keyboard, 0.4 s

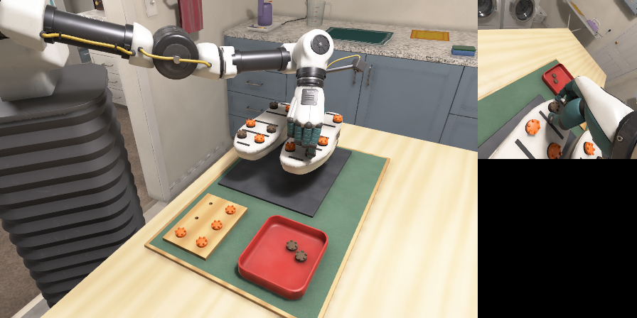R 150 430 672, 0 100 0, -21 0 -98, 16, tips 15 25 124, 15 70 125, 7 43 74, -10 40 66, -21 39 60. Base. Camera 1445, -2 56 83, 100 4 0

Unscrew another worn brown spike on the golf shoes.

> w1 x6 thumb 0 4 0 index 0 -4 0
